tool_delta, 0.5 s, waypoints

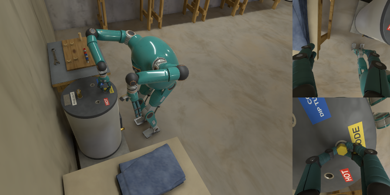R -304 1183 1202, -1 100 -1, 100 1 9, 14, tips 0 -16 144, 12 18 146, -12 14 145. L -55 971 832, 0 100 0, -52 0 85, 126, tips 0 75 145, 12 -74 147, -12 -74 147. Base. Camera 2001, 2 73 69, 100 -3 0

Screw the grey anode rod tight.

R502502499500500633486t500523488i500479491m500484493 L500501500 B500500500
